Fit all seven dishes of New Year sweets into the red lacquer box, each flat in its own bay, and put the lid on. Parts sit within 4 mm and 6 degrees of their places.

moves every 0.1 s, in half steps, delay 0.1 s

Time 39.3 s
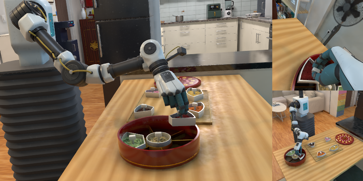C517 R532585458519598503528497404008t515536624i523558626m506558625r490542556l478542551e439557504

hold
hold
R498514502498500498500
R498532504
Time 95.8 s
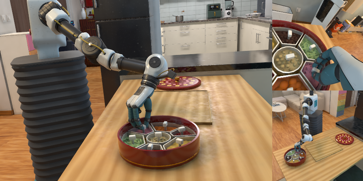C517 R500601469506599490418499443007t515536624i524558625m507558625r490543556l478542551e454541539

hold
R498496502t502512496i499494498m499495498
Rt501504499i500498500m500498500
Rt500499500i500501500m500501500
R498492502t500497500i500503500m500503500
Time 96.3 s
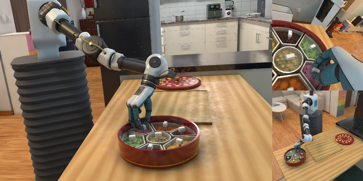C517 R500601469506599490418499443008t515536624i524559625m506559626r490543556l478542551e455540539

R498480502t501495500i500505500m500505500
R496464504t501498500i500501500m500501500r500499502l500499501
R496458514500496500500t500493500i500507500m500506500
R500460526500488500500t500485500i500514500m500514500r500498506l501498505
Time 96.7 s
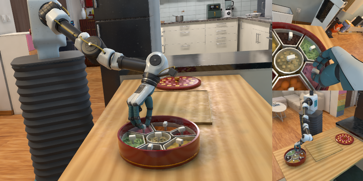C517 R500598469506599489418499442016t515532625i524563626m506563626r490543556l478542551e453541538

R508466544502478500500r500499504l501499503
R514466560502472500500l501498504
R521476586502460502500r500500502l501498503
R529486610502446502500t500499500
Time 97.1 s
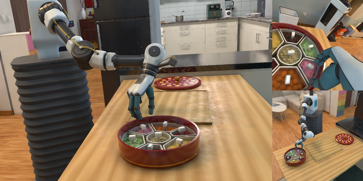C517 R502592476507599491426499432044t515518625i524576626m506576626r490541561l478540555e442544531

R535496628502438502500r500500502l500500502
R539496630502438502500r500500502
R541498628504438502500r500500502
R541498628502436502500r500500502l500500501
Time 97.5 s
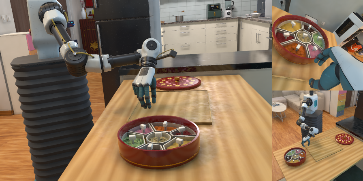C517 R509590500509599494459498409045t515517625i524576626m506577626r490541564l478538558e434551531

R539498628502436502500
R539498630502436502500
R539496628502438502500
R539496628500438502500
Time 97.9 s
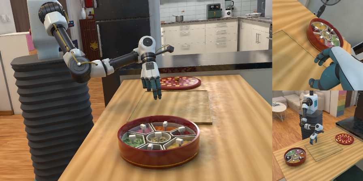C517 R517590526508600499503499400045t515517625i524577626m506577626r490541565l478538559e434562544

R539498628500436502500
R541498630500436502500
R539498628500436502500
R539498628498436502500
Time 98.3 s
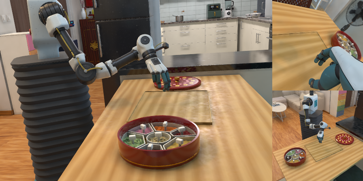C517 R526590552506600502545499411045t515517625i524577626m506577626r490541566l478538559e436570563

R539498628498436502500
R539498630500436502500
R537496630500436500500
R537496628498436500500
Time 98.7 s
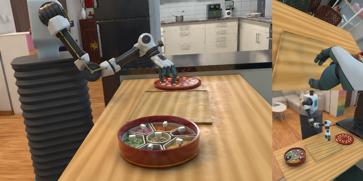C517 R534590578502600503580500440045t515517625i524577626m506577626r490541566l478538559e439573582

R537496626498438500500
R539498628500438500500
R539498630500436500500
R539496630498436500500
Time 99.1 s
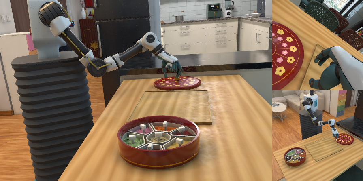C517 R542590604501600502598500479045t515517625i524577626m506577626r490541566l478538559e443569598

R537506628498436500500
R535520622498440500500
R529530606500448498500
R523534580500460498500
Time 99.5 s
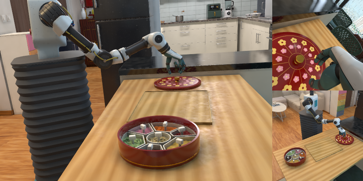C517 R550592630499600500597501524045t515517625i524577626m506577626r490541566l478538559e451561610

R512526546500476500500
R502512518
R498500502
R496498498
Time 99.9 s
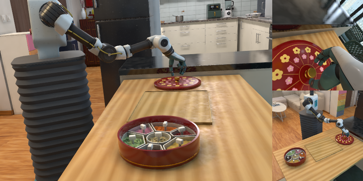C517 R554597642500600500591501542045t515517625i524577626m506577626r490541566l478538559e455555614

hold
hold
hold
R498498500
hold
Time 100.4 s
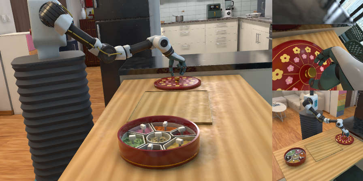C517 R554598641500600500591500542045t515517625i524577626m506577626r490541566l478538559e455555613

hold
R496514500500500498500
R496530498t500505500i500495500m500495500
R496534498t500508499i499496500m500495499l501501500
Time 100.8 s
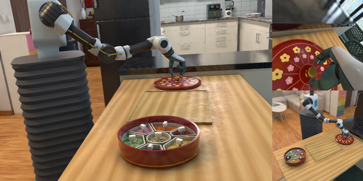C517 R554600641500600500591500542045t515517625i524576626m506576626r490541566l478538559e455555613

R498518500t500504500i500496500
R498508502t500509498i499495499m500495498
Rt500499500i500499500m500499500
Rm500501501
